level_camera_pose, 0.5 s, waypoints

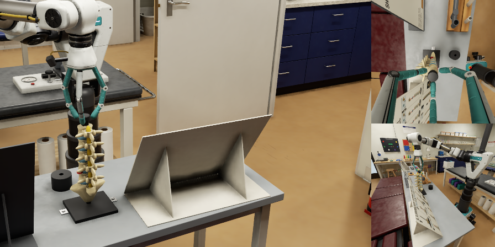R -261 557 1300, 0 100 0, -3 0 100, 39, tips 0 -25 199, 22 13 199, -22 13 199. Base. Camera 849, 1 40 92, 100 -4 0
R435639575500600500497500600039t500500500i500500500m500500500 B500500500

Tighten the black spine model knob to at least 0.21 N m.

R435639575499600500403499524038i500501500
